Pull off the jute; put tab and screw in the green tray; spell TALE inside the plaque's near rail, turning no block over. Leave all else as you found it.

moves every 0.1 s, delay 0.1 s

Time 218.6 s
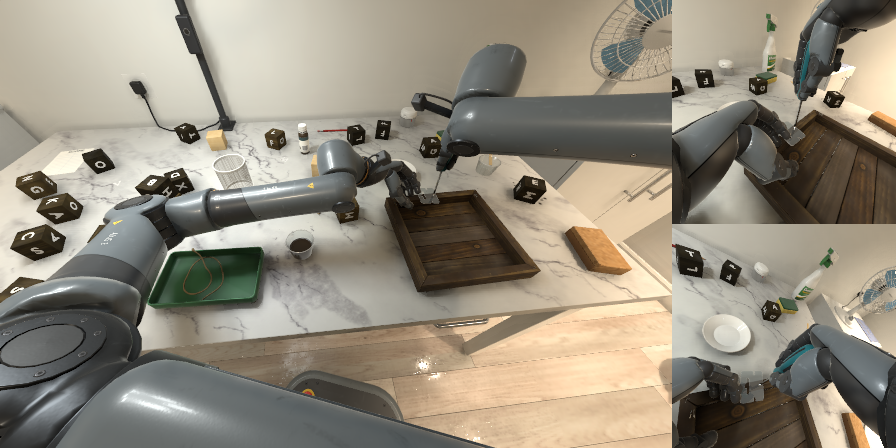C550 R563578363501600500543500590001t525536622i525562626m506545619r486543556e610521270 L546596354567568470457503410034t517478624i526428625m506428624r485428621e419578316 E513550

R502505499499469501500
R503504500499470501500
R503504500499470501500
R503504500499470501500
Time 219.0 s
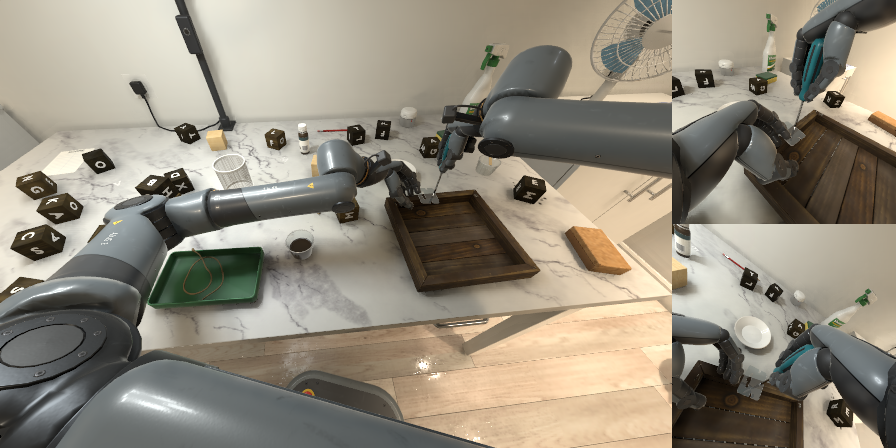C550 R564578363501600500499500600001t525536622i525562626m506545619r486543556e615523263 L546596354567568470457503410034t517478624i526428625m506428624r485428621e419578316 E513550

R504504501499470501500
R503504501499470501500
R503504501499470501500 Lr500496501
R504505501499469501500
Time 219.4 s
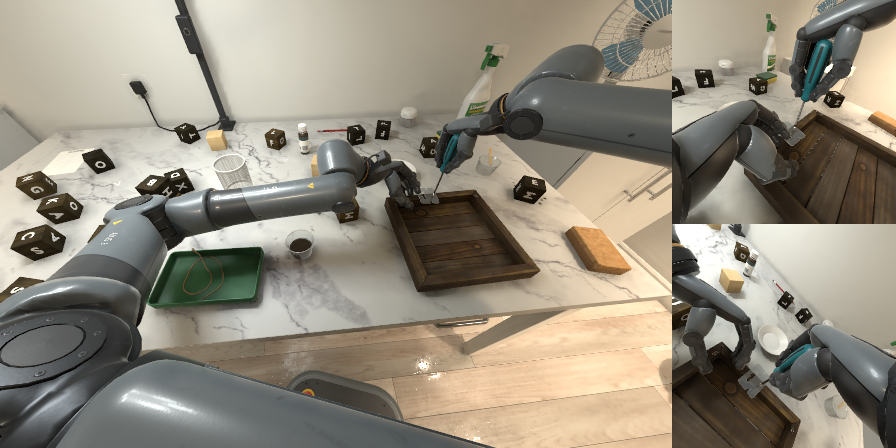C550 R565578363501600500456500590001t525536622i525562626m506545619r486543556e617526261 L546596354567568470457503410034t517478624i526428625m506428624r485428621e419578316 E513550

R503504502499469501500
R503504502499470500500
R503504502499470500500
R503504502499469500500
